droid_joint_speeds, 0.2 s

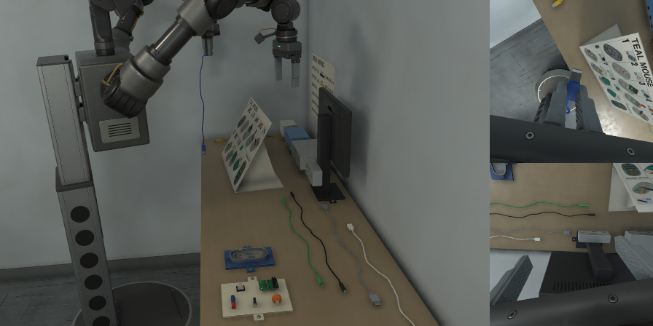R joints 140 19 -135 79 -78 49 136, 565 -285 454, 0 0 -100, 0 100 0, 110. L joints 150 32 -142 92 -78 48 -14, 503 374 465, 0 -1 -100, 56 -83 1, 13. Torso joints 724. Base. Camera -64 -1618 755, 31 88 -37, 93 -35 -4

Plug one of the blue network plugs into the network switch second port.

[0.00, 0.01, 0.00, 0.00, 0.00, 0.00, 0.00, 0.00, -0.07, -0.09, -0.37, -0.55, -0.13, 0.14, -1.27, 1.00, 0.000, 0.000, 0.000, 0.00]
